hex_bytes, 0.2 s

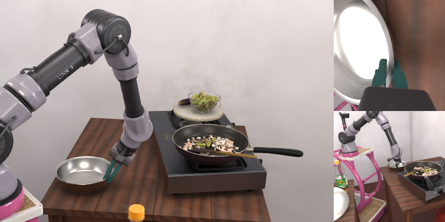R -186 808 1393, -44 89 13, 85 46 -24, 8. Camera 847, 1 36 93, 100 -3 0

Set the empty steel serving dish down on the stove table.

7FF8078098058167FC7FA
